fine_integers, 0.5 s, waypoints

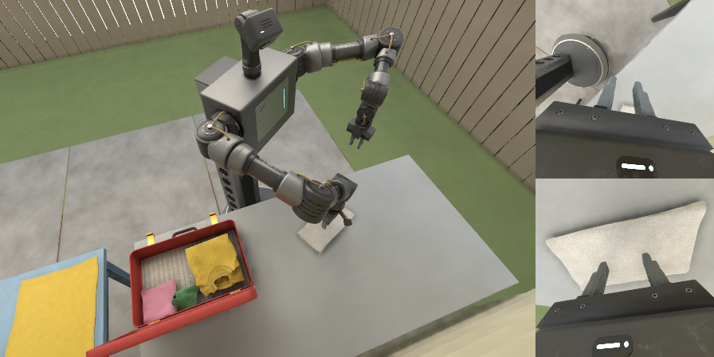R 479 -78 50, 0 0 -100, -18 -98 0, 59. L 418 271 202, 0 0 -100, 100 -9 0, 30. Base. Camera 570 -648 1146, -34 46 -82, 83 56 -3
47919,-7818,4985,-31277,2873,-14,5926,41839,27106,20174,23203,21152,42,3013,0,0,0

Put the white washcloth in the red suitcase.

47751,-7901,1908,-31266,3010,-12,5926,41837,27120,20171,23201,21152,40,3013,0,0,2
